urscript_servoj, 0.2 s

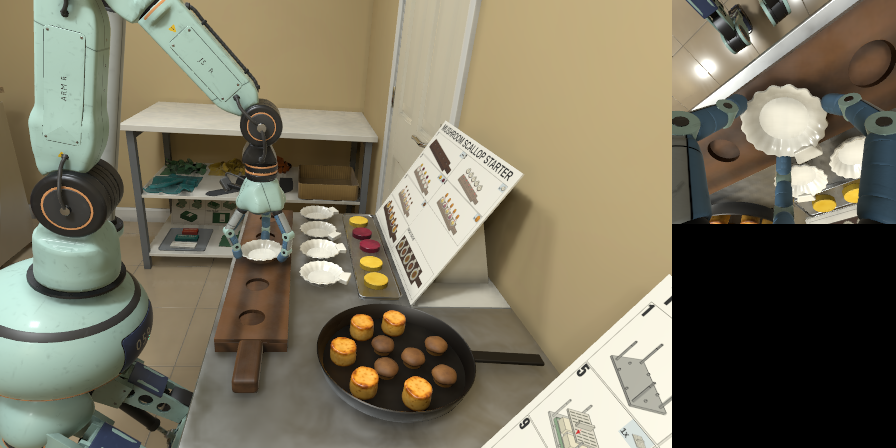R joints -7 -8 134 -2 43 -20, 279 37 49, 0 0 -100, 88 48 0, 81, tips 0 -47 146, 42 24 146, -43 24 147. Torso joints 172. Base. Camera 385 -740 466, 5 91 -42, 100 -2 7
servoj([-0.1264, -0.1339, 2.3437, -0.0318, 0.7459, -0.3516])
rq_move(110)
set_thumb([0.000, -0.047, 0.146])
set_index([0.042, 0.024, 0.146])
set_middle([-0.043, 0.024, 0.147])
set_torso([0.172])
set_base([0.000, 0.000, 0.0000])

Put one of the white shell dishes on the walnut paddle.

servoj([-0.1259, -0.1316, 2.3469, -0.0306, 0.7402, -0.3527])
rq_move(105)
set_thumb([0.000, -0.050, 0.146])
set_index([0.044, 0.026, 0.147])
set_middle([-0.045, 0.026, 0.147])
